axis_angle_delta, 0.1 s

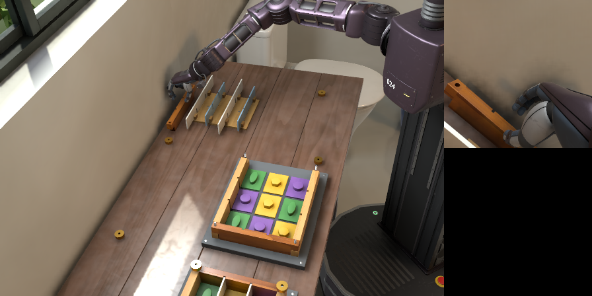R 575 -508 67, 12 -12 -99, 71 -68 17, 32, tips 12 17 105, 20 61 106, 6 62 106, -8 33 56, -18 33 50. Base. Camera 994 820 1076, -29 -69 -67, -89 44 -7

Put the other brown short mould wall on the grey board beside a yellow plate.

position: 0.0 -0.1 -0.3; rotation: -0.83 -0.52 -0.18 0.3; gripper: 3.2; thumb: 0.0 0.0 0.0; index: 0.0 0.0 0.0; middle: 0.0 0.0 0.0; ring: 0.0 0.1 -0.1; little: -0.1 0.0 -0.1
base: 0.0 0.0 0.0
